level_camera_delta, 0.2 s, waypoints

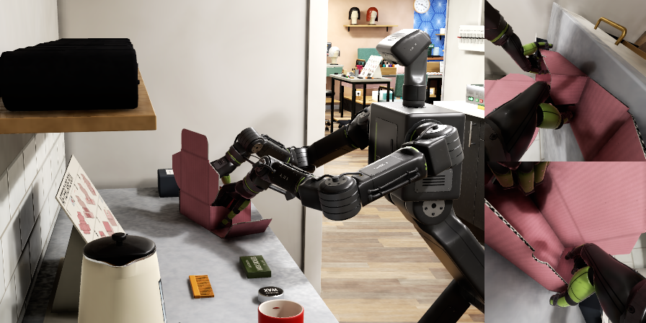R -97 534 2047, -20 91 37, -88 0 -47, 57, tips 15 -2 124, 18 96 126, 6 43 73, -10 40 65, -21 39 58. L -52 552 1844, -56 81 -17, 30 1 -95, 0, tips 15 -43 124, 21 -55 126, 4 -53 124, -12 -51 121, -27 -51 109. Base. Camera 576, 0 20 98, 100 0 0

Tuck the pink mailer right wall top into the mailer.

R501513503501501497503t500499500i497505498m500500500r499500502l500500500 L499504499500500499500t502469483i498522489m501510494r501506497l500501500 B500500500
